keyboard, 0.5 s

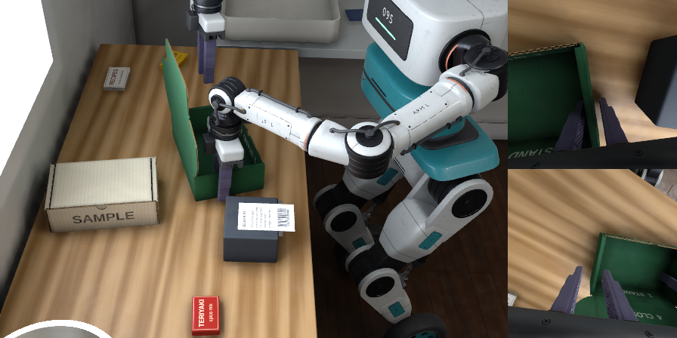R -89 865 1324, -3 100 -7, 33 -5 -94, 36. L -43 1006 1065, -5 100 -1, 29 0 -96, 26. Base. Camera 1024, 2 66 75, 100 -3 0

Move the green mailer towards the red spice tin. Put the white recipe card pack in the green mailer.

R> a52 r14 w40 e4 j5 z26 L> a1 r51 s1 z10
